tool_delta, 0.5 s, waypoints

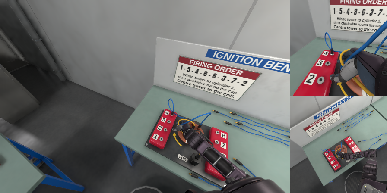R 189 623 351, -49 79 36, 60 0 80, 26, tips 13 13 105, 13 66 105, 5 37 62, -8 33 56, -18 33 50. Base. Camera 1568, 0 71 70, 100 0 0

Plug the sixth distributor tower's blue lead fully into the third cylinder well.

R484526488500500500499t500499500i500500500m500500500r500500499l500500500 B499532500
